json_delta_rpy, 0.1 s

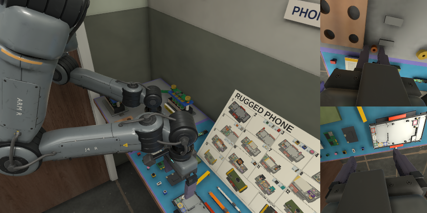R 240 -330 926, 0 0 -100, 0 -100 0, 94. L 323 -31 815, 0 0 -100, 100 0 0, 25. Base. Camera 0 -640 1497, 40 69 -60, 86 -51 -2

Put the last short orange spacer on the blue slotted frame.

{"left": {"grip": 0.13}}
